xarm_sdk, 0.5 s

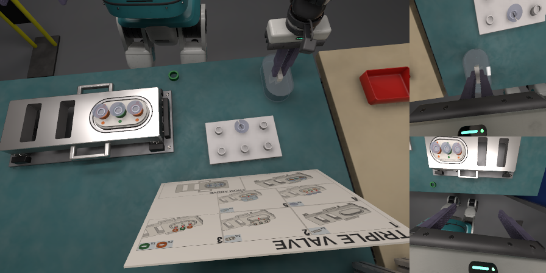R 300 -179 1119, 0 0 -100, 0 -100 0, 128. L 355 415 924, 0 0 -100, 9 -100 0, 13. Base. Camera 751 232 1476, -33 -4 -94, -3 100 -4
right.set_servo_cartesian([300.1, -179.4, 1119.2, -180.0, 0.0, 0.0])
right.set_gripper_position(850)
left.set_servo_cartesian([354.9, 414.8, 924.0, -180.0, 0.0, 5.2])
left.set_gripper_position(86)
base.move(0.0, 0.0, 0.0)

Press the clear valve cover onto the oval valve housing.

right.set_servo_cartesian([300.0, -179.6, 1119.1, -180.0, 0.0, 0.0])
left.set_servo_cartesian([375.2, 352.8, 993.5, -180.2, 0.1, -6.1])
left.set_gripper_position(0)
base.move(-0.1, 0.0, 0.0)
